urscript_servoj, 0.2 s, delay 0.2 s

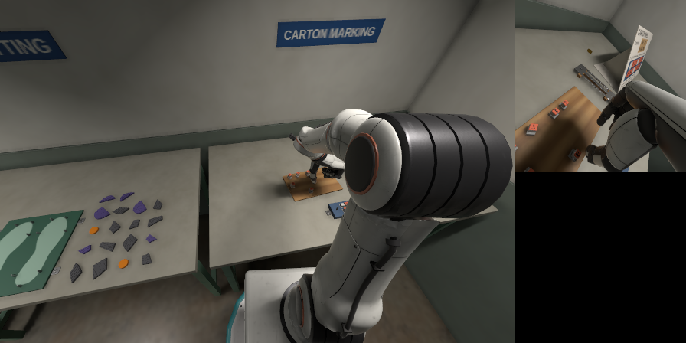R joints 5 7 123 -65 52 83, 541 -160 103, -4 -3 -100, 39 -92 1, 27, tips 21 33 177, 22 100 178, 9 62 105, -14 57 94, -30 55 84. Torso joints 463. Base. Camera 20 153 729, 67 -3 -74, -5 -100 0
servoj([0.0930, 0.1227, 2.1529, -1.1430, 0.9097, 1.4548])
rq_move(205)
set_thumb([0.021, 0.033, 0.177])
set_index([0.022, 0.100, 0.178])
set_middle([0.009, 0.062, 0.105])
set_ring([-0.014, 0.057, 0.094])
set_little([-0.030, 0.055, 0.084])
set_torso([0.463])
set_base([0.000, 0.000, 0.0000])

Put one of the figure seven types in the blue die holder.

servoj([0.1161, 0.0625, 2.2309, -1.0110, 0.4730, 1.1231])
rq_move(204)
set_index([0.021, 0.101, 0.178])
set_middle([0.009, 0.061, 0.104])
set_ring([-0.014, 0.057, 0.093])
set_little([-0.030, 0.056, 0.084])
